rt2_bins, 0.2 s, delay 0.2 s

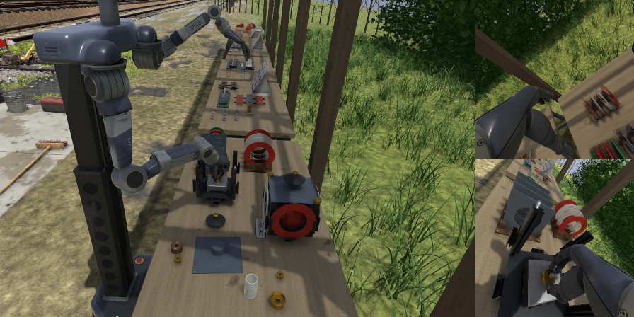R 395 60 104, 3 7 -100, 50 86 8, 24, tips 15 27 124, 23 66 125, 6 65 125, -10 40 59, -22 39 54. L 446 518 535, 0 0 -100, -100 0 0, 96, tips 15 12 123, 21 -106 124, 4 -106 125, -13 -107 122, -28 -104 102. Base. Camera 480 -1100 841, 0 87 -48, 100 2 5

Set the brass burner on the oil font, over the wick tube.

0 127 128 140 128 128 128 199 128 128 128 128 128 128 128 128 128 128 128 128 129 127 129 128 128 128 128 128 128 0 128 128 128 128 128 128 128 128 128 128 128 128 128 128 128 128 128 128
